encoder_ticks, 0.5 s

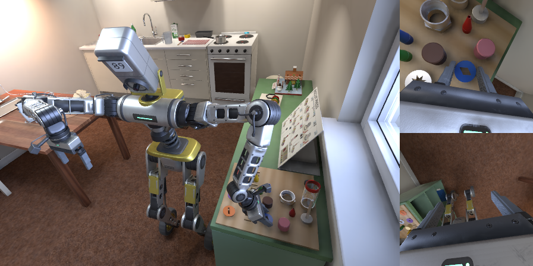R joints 116 44 -91 111 -66 99 -111, 373 -154 306, 0 0 -100, 0 -100 0, 110. L joints -36 119 -22 118 -117 58 -17, 218 540 31, -20 53 -82, 94 35 0, 49. Torso joints 427. Base. Camera 750 537 831, -74 -34 -59, -35 93 -10
3373,2545,1009,3314,1300,3171,788,110,1642,3401,1799,3395,719,2711,1854,49,427,0,0,2048

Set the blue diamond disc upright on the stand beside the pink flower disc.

3373,2545,1009,3314,1300,3171,788,110,1841,3515,1622,3498,753,2560,1730,47,428,0,0,2048
